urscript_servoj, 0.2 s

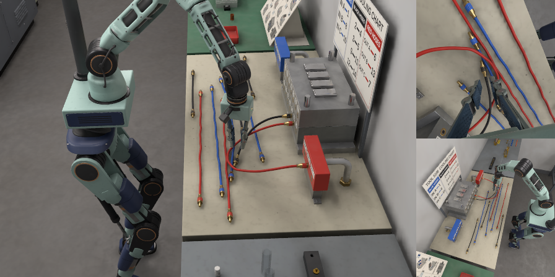R joints -4 42 -41 103 40 52 51, 481 -196 78, 3 8 -100, -95 31 0, 24. Torso joints 387. Base. Camera 384 -1483 1095, 0 79 -61, 100 -2 -3
servoj([-0.0727, 0.7246, -0.7146, 1.7946, 0.7045, 0.9088, 0.8886])
rq_move(212)
set_torso([0.387])
set_base([0.000, 0.000, 0.0000])

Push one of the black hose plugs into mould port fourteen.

servoj([-0.0496, 0.7746, -0.6658, 1.8098, 0.7516, 0.8409, 0.8548])
